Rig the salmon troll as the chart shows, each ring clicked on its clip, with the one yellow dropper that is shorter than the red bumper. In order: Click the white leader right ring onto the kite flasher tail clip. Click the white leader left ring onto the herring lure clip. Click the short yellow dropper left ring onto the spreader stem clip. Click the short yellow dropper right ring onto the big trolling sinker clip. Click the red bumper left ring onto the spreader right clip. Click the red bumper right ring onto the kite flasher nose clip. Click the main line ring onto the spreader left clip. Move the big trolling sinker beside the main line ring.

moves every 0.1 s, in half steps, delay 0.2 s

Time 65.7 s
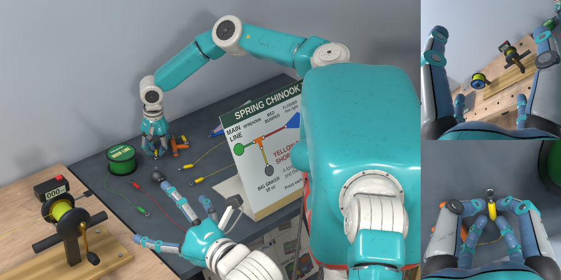C534 R446809683500600500435500576025t500481623i518500623m500519624r483500624e505713684 L473705486436506577576495564126t500573623i573500623m500427623r427500623e552754427

hold
hold
R501502498m500501500
Rt500504500i497500500m500496500r504500500
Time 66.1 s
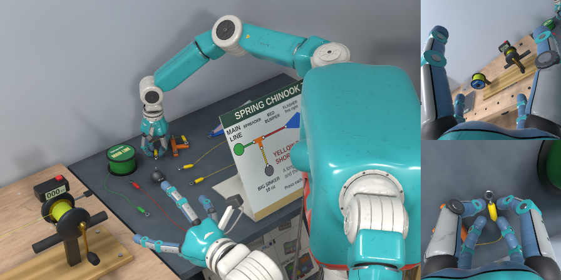C534 R446808683500600500435500576026t500482623i520500624m500521624r481500624e505713684 L473705486436506577576495564126t500573623i573500623m500427623r427500623e552754427

Rt500505500i494500500m500494500r507500500
Rt500505500i494500499m500493499r507500499
Rt500505500i493500499m500493499r507500499
Rt500500499i498500499r507500499
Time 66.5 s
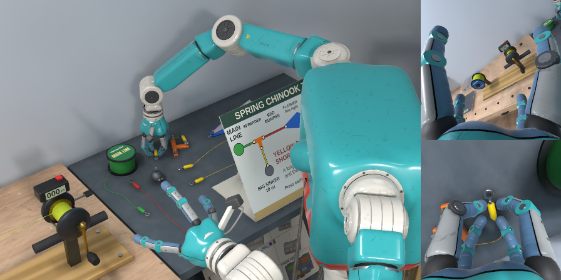C534 R446808683500600500435500576020t500485623i518500624m500518624r483500624e505713684 L473705486436506577576495564126t500573623i573500623m500427623r427500623e552754427

Rt500502499i498500499m500497499r502500499
Rt500511494i485500492m500484492r514500492
Rt500521488i472500481m500472481r526500481
Rt500526482i465500471m500464471r534500471
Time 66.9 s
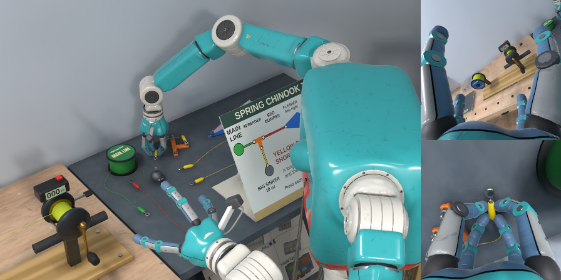C534 R446808683500600500435500576016t500486623i515500624m500515624r489500624e505713684 L473705486436506577576495564126t500573623i573500623m500427623r427500623e552754427

Rt500524483i467500473r532500473
Rt500521485i468500475m500468475r530500474
Rt500521484i467500474m500468474r531500473
Ri467500473
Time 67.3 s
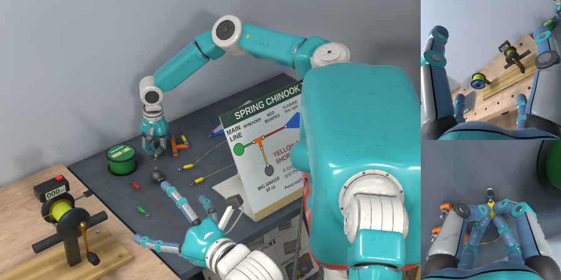C534 R446808683500600500435500576007t500491621i512500622m500512622r492500622e505713684 L473705486436506577576495564126t500573623i573500623m500427623r427500623e552754427

Rt500518488i472500480m500473481r526500480
Rt500507496i488500494m500488494r511500494
Rt500499500i501500500m500501500r499500500
Rt500498500i502500500m500502500r498500500
Rt500497500i503500500m500502500r497500500
Rt500496500i503500500m500503500r496500500
Rt500493501i505500500m500505500r492500500
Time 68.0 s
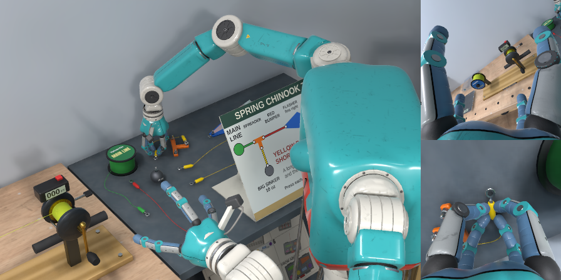C534 R446808683500600500435500576013t500489622i515500623m500515623r489500622e505713684 L473705486436506577576495564126t500573623i573500623m500427623r427500623e552754427

Rt500492502i506500501m500505500r491500501
Rt500494501i506500501m500505501r494500501
Ri506500501m500504501
Rt500497501m500502501
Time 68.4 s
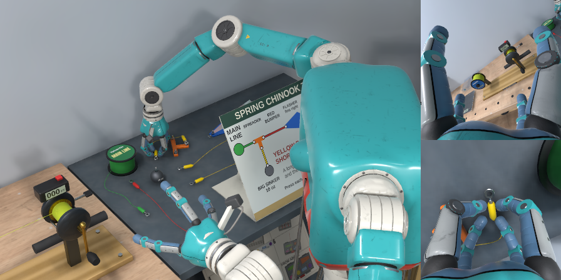C534 R446809683500600500435500576023t500483622i519500622m500519623r482500623e505713684 L473705486436507577576495564126t500573623i573500623m500427623r427500623e552754427

R502498494i501500501m500500501
R501498488t500502500i496500499m500496499r504500499
R502500489t500507497i489500496m500490496r510500496
Rt500510495i485500493m500486493r514500493
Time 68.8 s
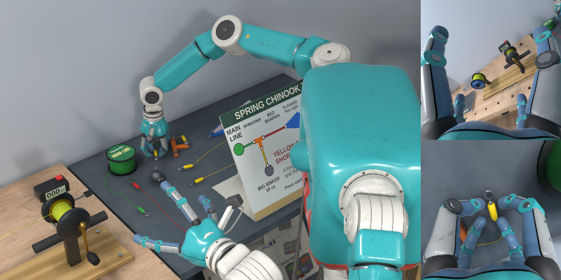C534 R446809682500600500435500576028t500480623i522500623m500521623r481500623e505713684 L473705486436507577576495564126t500573623i573500623m500427623r427500623e552754427

R500498500t500505498i493500497m500493497r507500497
Rt500494503i507500504m500506503r492500503
Rt500493504i509500505m500508504r490500504
Rt500493503i509500504m500508503r490500503
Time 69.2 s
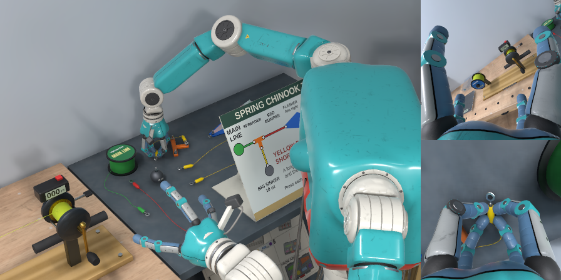C534 R446809681500600500434500576014t500486621i513500620m500514620r487500620e505713684 L473705486436507577576495564126t500573623i573500623m500427623r427500623e552754427

Rt500503501i498500501m500498501r502500501
Rt500505500i495500500m500495500
Rt500506500i494500500m500494500r506500500
Rt500506500i494500500m500494500r506500500
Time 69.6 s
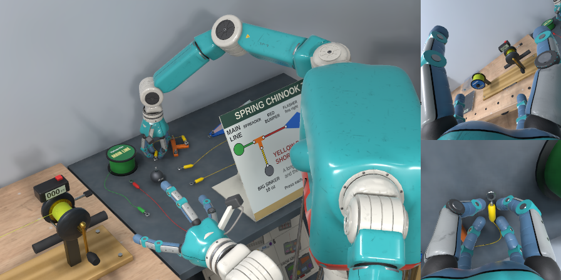C534 R446808681500600500435500576023t500483624i518500624m500519624r481500624e505713684 L473705486436506577576495564126t500573623i573500623m500427623r427500623e552754427

Rt500501500i499500500m500494500r506500500
Rt500500499m500498499
Rt500510495i486500493m500487493r512500493
Rt500520488i473500482m500475483r524500483
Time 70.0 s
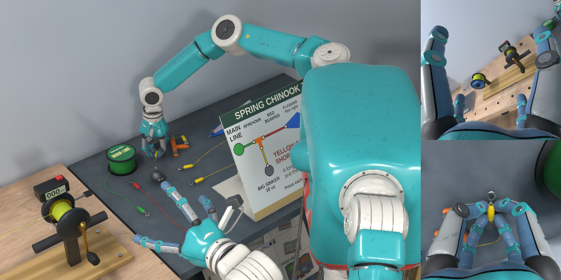C534 R446808681500600500435500576015t500486624i515500624m500514625r486500624e505713684 L473705486436506577576495564126t500573623i573500623m500427623r427500623e552754427

Rt500527482i464500471m500465472r534500472
Rt500525482m500466472
Rt500520487i470500477m500470477r529500478
Rt500516490i474500482m500475482r524500483
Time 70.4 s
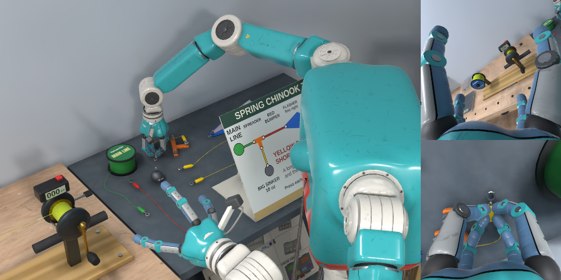C534 R446808681500600500435500576007t500491622i511500622m500511622r489500622e505713684 L473705486436506577576495564126t500573623i573500623m500427623r427500623e552754427

Rt500512494i480500488m500480488r519500489
Rt500507496i486500492m500486492r513500493
Rt500503499i492500497m501492497r506500497
R502498501
R503484499i492500496m501492496
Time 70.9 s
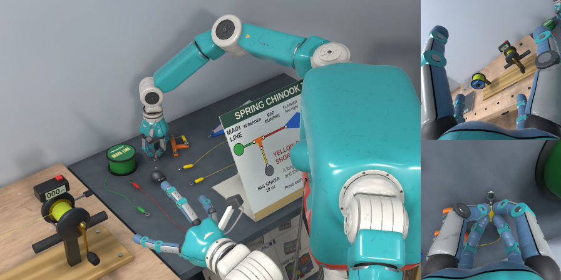C534 R446808681500600500435500576008t500490622i512500623m500512623r489500623e505713684 L473705486436506577576495564126t500573623i573500623m500427623r427500623e552754427

R501464498502504501500m501492496
R499440497503510507500t500505497m500492495r508500495e512448511
R502422494504518512500t500506497i491500495m500490495r509500495e520432516
R508406488505526521500t500507496i489500494m500489494r511500494e535416524
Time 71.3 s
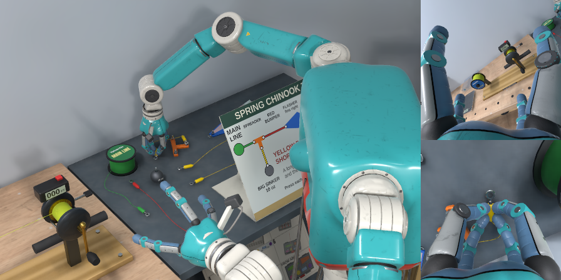C534 R446805681500600501435500576009t500490623i511500623m500512623r488500623e505710685 L473705486436507577576495564126t500573623i573500623m500427623r427500623e552754427

R520408477503532524500t500508496i488500493m500488493r512500494e552416530
R548434458499538519500t500509495i487500492m500486492r513500493e552438530
R569474441494540506500i485500492m500485492r514500492e543470526
R569516433490540493500t500510494i484500491m500484491r515500491e514502512
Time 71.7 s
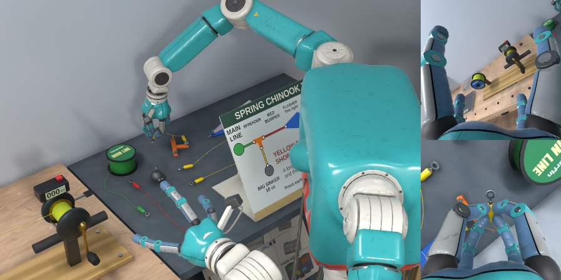C534 R447787678487599505450489586009t500490623i511500623m500512623r488500623e513693689 L473705486436507577576495564126t500573623i573500623m500427623r427500623e552754427

R549542434487538484500t500511494i483500490m500483490r517500491
R510548439488532478500t500512493i482500489m500482489r518500490
R476538450491526477500t500513493i481500488m500481488r519500489
R461520464493518486500t500514492i479500487m500480487r520500487
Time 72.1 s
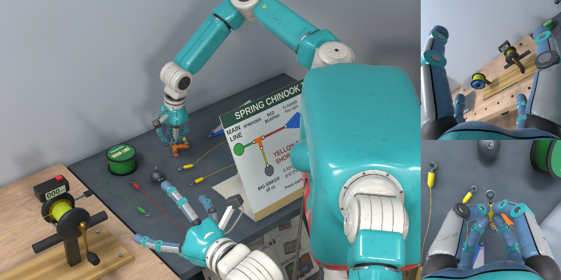C534 R460788665490599503477495597008t500490623i511500623m500512623r488500622e516691692 L473705486436506577576495564126t500573623i573500623m500427623r427500623e552754427

R463506480496510492500t500515491i478500486m500478486r521500486
R478498493t500515490i477500484m500477485r522500485
R495498497500502500500t500516489i476500483m500476483r523500484
Rt500517489i475500482m500475483r524500483
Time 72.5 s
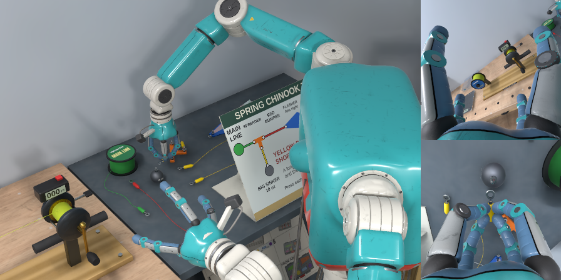C534 R454794657502600498491502600008t500490623i511500623m500511623r489500623e506699684 L473705486436507577576495564126t500573623i573500623m500427623r427500623e552754427

Rt500518488i474500481m500474481r525500482
Ri473500480r526500481
Rt500519487i472500479m500472479r527500480
Rt500520486i471500478m500472478r528500479
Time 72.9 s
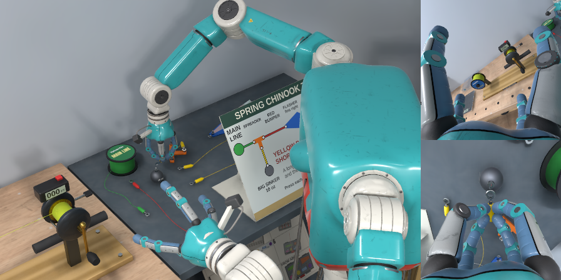C534 R453794657503600498492502600008t500490622i511500623m500511623r489500622e506699683 L473705486436507577576495564126t500573623i573500623m500427623r427500623e552754427

Ri470500476m500471477r529500477
Rt500521485m500470476
Rt500522484i469500474m500469475r530500475
Rt500523483i468500473m500468474r531500474
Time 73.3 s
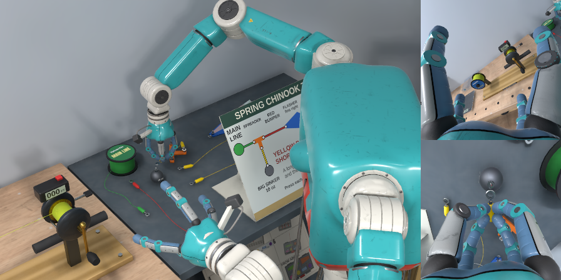C534 R453794657502600498492502600008t500490622i511500623m500511623r489500622e506699683 L473705486436507577576495564126t500573623i573500623m500427623r427500623e552754427

Ri467500472m500467473r532500473
hold
hold
hold
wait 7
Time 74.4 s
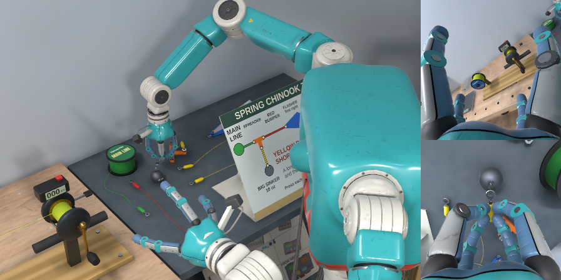C534 R453794657502600498492502600008t500490622i511500623m500511623r489500622e506699683 L473705486436507577576495564126t500573623i573500623m500427623r427500623e552754427

R499498497503500507500
R498500492503500514500
R498502492501500513500
R501506496502500508500
R501508498
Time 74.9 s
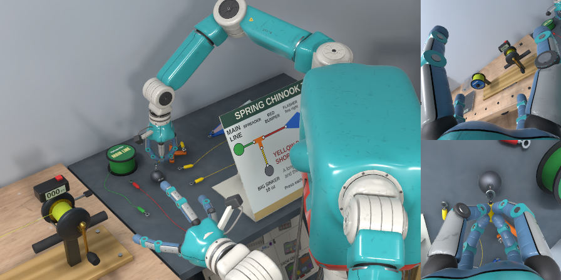C534 R452795655496600499492500600008t500490622i511500623m500511623r489500622e506698684 L473705486436507577576495564126t500573623i573500623m500427623r427500623e552754427

R501508498
R500510500
R500512500499500502500
hold
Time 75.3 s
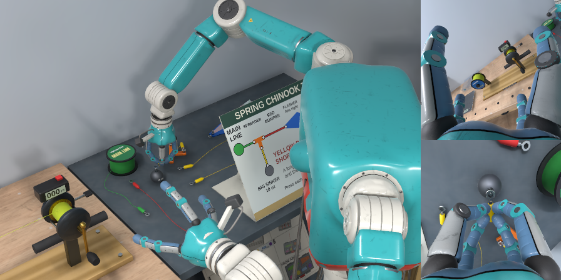C534 R452797655494600500492499600008t500490622i511500623m500511623r489500622e506698683 L473705486436507577576495564126t500573623i573500623m500427623r427500623e552754427

hold
hold
R501502498506500494500t500526479i464500466m500465467r535500468
R499510497512500489500i463500465m500464466r536500467
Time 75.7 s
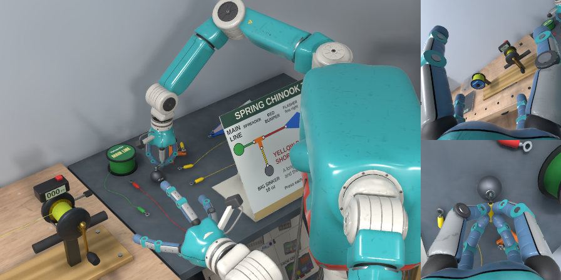C534 R452798655493600500492500600008t500490622i511500623m500511623r489500622e505700683 L473705486436507577576495564126t500573623i573500623m500427623r427500623e552754427

R499514497516500487500t500527478e470510463
R499520497516500487500t500527479e469512460
R501524498515500486500
R503526499512500486500
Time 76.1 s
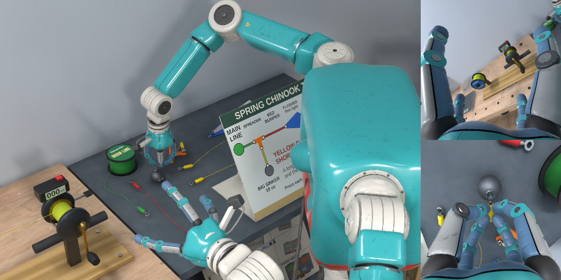C534 R452798655499600508491492599008t500490622i511500623m500511623r489500622e502700679 L473705486436506577576495564126t500573623i573500623m500427623r427500623e552754427

R503520499508500491500
R504522501507500493500i464500467
hold
R503522502501500496500
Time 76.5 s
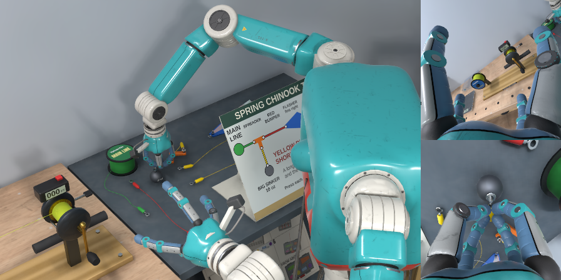C534 R451799654504599514491486599006t500491621i511500622m500511623r489500623e499701674 L473705486436506577576495564126t500573623i573500623m500427623r427500623e552754427

R507516504493500503500
R508508506487500508500
R508498506486500510500
R507488504490500508500
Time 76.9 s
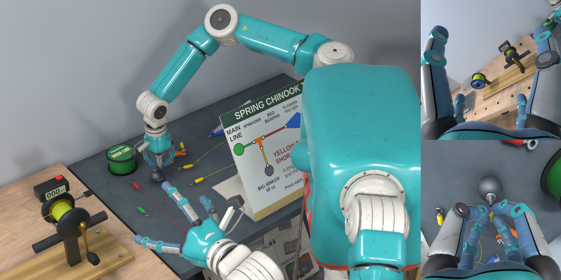C534 R452799655502599511491490599006t500491621i511500622m500511623r489500622e499701675 L473705486436506577576495564126t500573623i573500623m500427623r427500623e552754427

R504486501
hold
R502496501
hold
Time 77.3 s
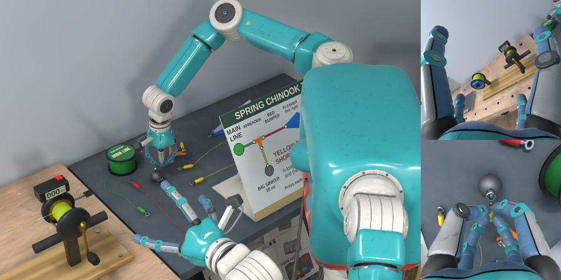C534 R452798655497600504491495600006t500491621i511500622m500511623r489500622e503699681 L473705486436506577576495564126t500573623i573500623m500427623r427500623e552754427

hold
hold
R503498502
hold
hold
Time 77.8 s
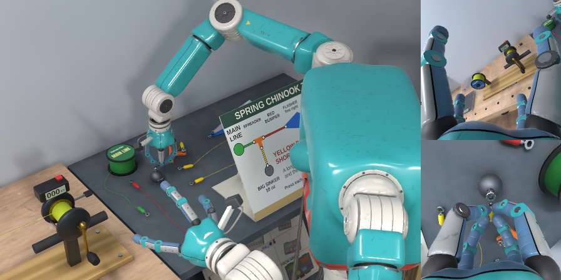C534 R452798655497600505491495600006t500491621i511500622m500511623r489500622e503699681 L473705486436507577576495564126t500573623i573500623m500427623r427500623e552754427

hold
R503494509500486500500
R503490517501470498500
R504492519501452498500
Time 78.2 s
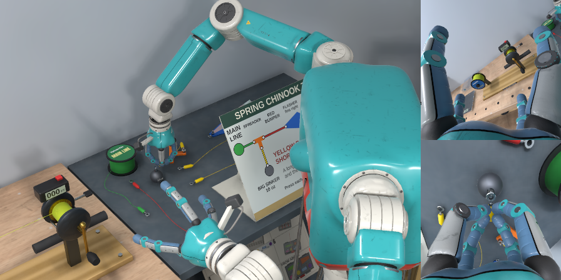C534 R452798655497600505492495600006t500491621i511500622m500511623r489500622e503699681 L473705486436507577576495564126t500573623i573500623m500427623r427500623e552754427

R503498517502436497500e506506509
R501502513502428497500e504504505
R499502512502428497500
R499502512502428497500
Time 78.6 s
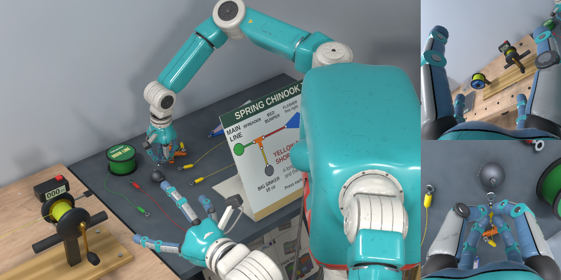C534 R453797659497600505459495591006t500491621i511500622m500511623r489500622e505699684 L473705486436507577576495564126t500573623i573500623m500427623r427500623e552754427

R501504513501428498500
R502504511498428499500
R502506511494428501500e513512516
R500506510489428505500e515510517
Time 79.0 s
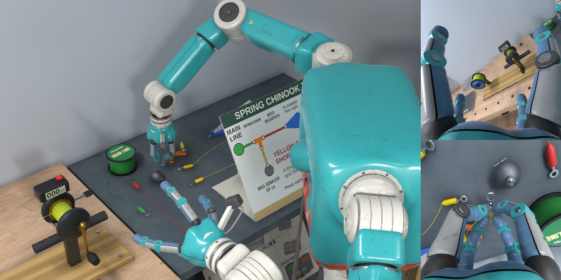C534 R453798661497600504418495557006t500491621i511500622m500511623r489500622e507701685 L473705486436507577576495564126t500573623i573500623m500427623r427500623e552754427

R500506510484428509500
R502508511481432514500
R503510514475436519500
R505516513466444525500
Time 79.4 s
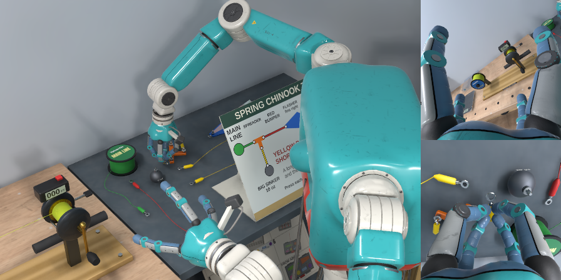C534 R452800663494600494401494508006t500491621i511500622m500511623r489500622e510704689 L473705486436507577576495564126t500573623i573500623m500427623r427500623e552754427

R507520514459456528500
R509524511462476525500
R510522509466492518500
R507514504481498511500
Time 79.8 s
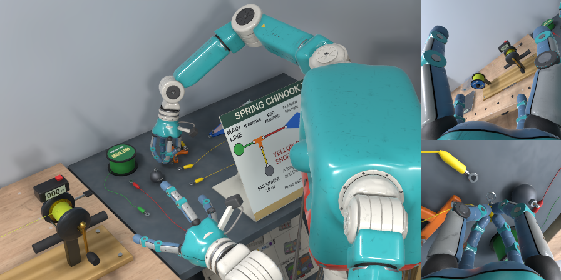C534 R453804665485593467407475473006t500491621i511500622m500511623r489500622e520714698 L473705486436507577576495564126t500573623i573500623m500427623r427500623e552754427

hold
hold
hold
hold
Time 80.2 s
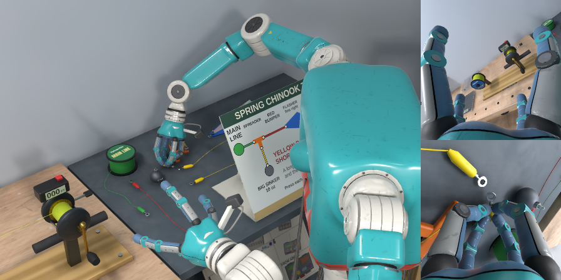C534 R454807666478585452411462474006t500491621i511500622m500511623r490500622e526721701 L473705486436507577576495564126t500573623i573500623m500427623r427500623e552754427

hold
hold
R502498497
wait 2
R500496500
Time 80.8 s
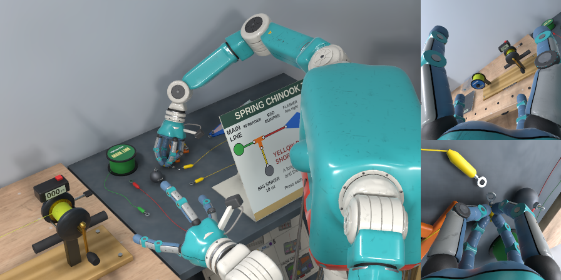C534 R454807666478585452411463474006t500491621i511500622m500511623r490500622e526721701 L473705486436507577576495564126t500573623i573500623m500427623r427500623e552754427

hold
Rt500522483i467500471m500467470r533500471
Rt500510492i481500486m500481485r519500486
Rt500495500i501500498m500501498r499500498
Rt500489502i509500501m500509501r491500501
Rt500489503i510500502m500510502r490500502
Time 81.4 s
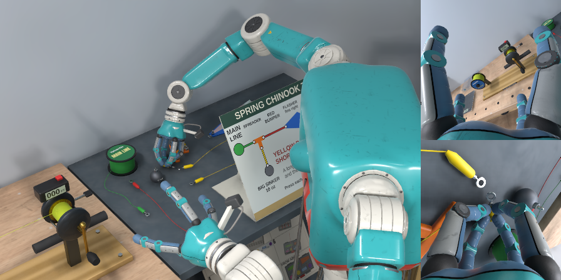C534 R454807666478585452411463474007t500490621i511500622m500511622r489500622e525721701 L473705486436507577576495564126t500573623i573500623m500427623r427500623e552754427

hold
Rt500497501i503500501m500503501r496500501
Rr499500500
R502492501505500496500t500498501
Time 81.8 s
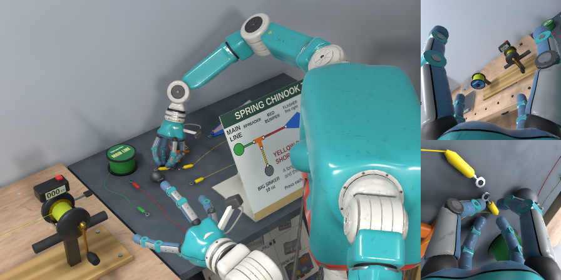C534 R454807666478585452411462474026t500481623i520500623m500520624r480500623e525721701 L473705486436507577576495564126t500573623i573500623m500427623r427500623e552754427

R502480501516500491500
R501472496534500485500e465442481
R500476490553500475500e436434459
R494482484563500470500t500501500e417446434
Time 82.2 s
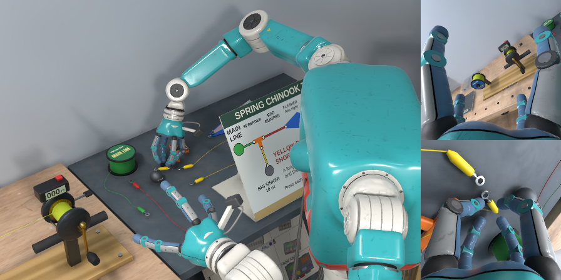C534 R454805666482590459409469471027t500479624i520500623m500520624r480500623e524718700 L473705486436507577576495564126t500573623i573500623m500427623r427500623e552754427

R491488482569500469500e408462414
R489490481565500472500
R488492475556500475500
R490492476538500482500
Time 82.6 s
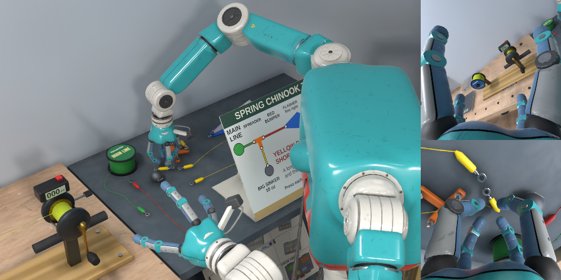C534 R453802664502600504407504464027t500480624i520500623m500520624r480500623e509706688 L473705486436507577576495564126t500573623i573500623m500427623r427500623e552754427

R496496485519500493500
R502498497506500499500
hold
hold
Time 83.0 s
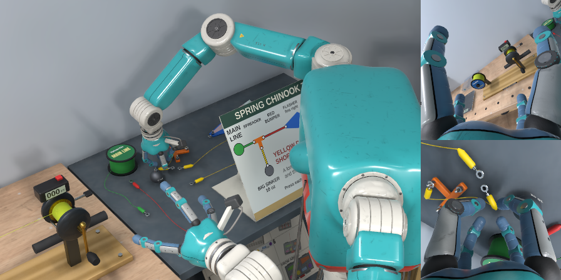C534 R452801661512595527408521468026t500480624i520500623m500520624r480500623e498707673 L473705486436507577576495564126t500573623i573500623m500427623r427500623e551754427

R500504500498492499500
R502508501498484499500
R503510502500480500500
R503510502502480501500
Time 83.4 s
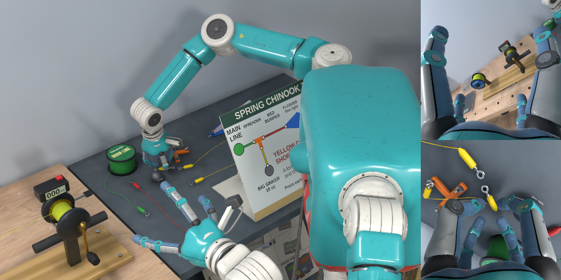C534 R452802661511595527409521464026t500480624i520500623m500520624r480500623e497707673 L473705486436507577576495564126t500573623i573500623m500427623r427500623e551754427

R503512502500484500500
R504514505500488500500
R503516507500492500500
R503516507
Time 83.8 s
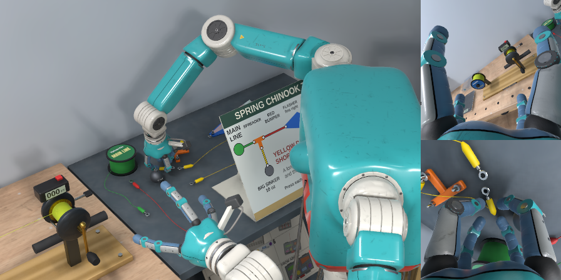C534 R452805662508595529415521452026t500480624i520500623m500520624r480500623e498708674 L473705486436507577576495564126t500573623i573500623m500427623r427500623e551754427

R502514504
R502510504
Rm500501500
hold
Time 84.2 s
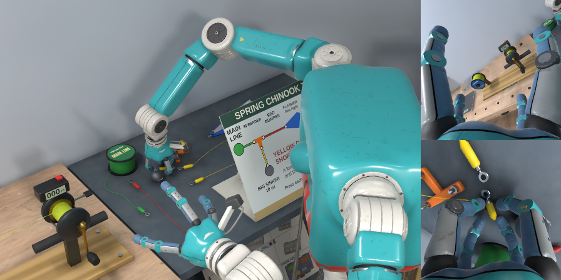C534 R452808662506595529416521450025t500480624i519500623m500519623r480500623e498710674 L473705486436506577576495564126t500573623i573500623m500427623r427500623e551754427

R505508503i502500501m500502501
hold
Rt500505499i499500501m500499501r505500499
Rt500506500i497500501m500497501r505500500
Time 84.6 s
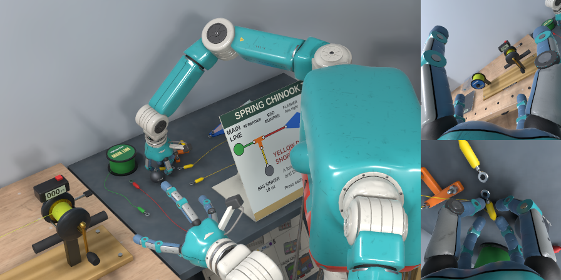C534 R452808662506596529416521450025t500480624i518500622m500518622r480500623e498710674 L473705486436506577576495564126t500573623i573500623m500427623r427500623e551754427

Rt500505500r505500500
Rt500503500i497500501m500497501r505500500
Rt500500499i497500501m500502501r505500500
Ri497500501m500503501r505500500
